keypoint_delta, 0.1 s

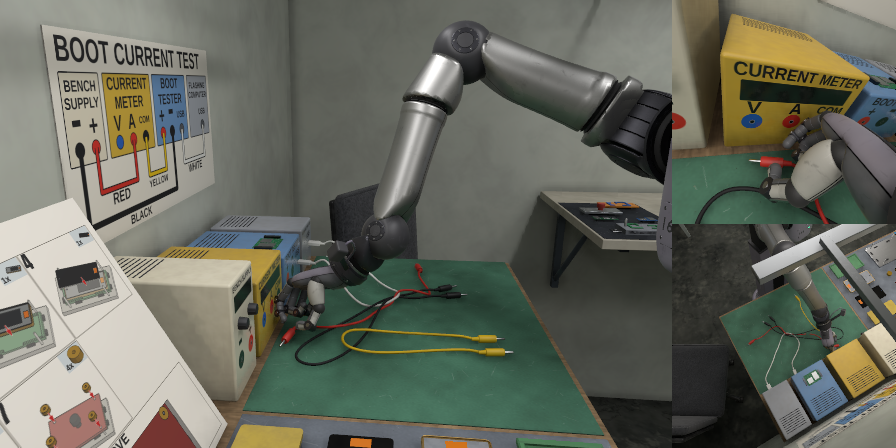R -71 358 717, -37 85 -39, -72 0 69, 14, tips 14 21 90, 14 58 92, 6 37 62, -8 34 56. Base. Camera 1200, 0 26 96, 100 1 0

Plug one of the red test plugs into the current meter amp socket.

R497520504498494491492494498t500500500i500500500m500500500r500500500 B500500500
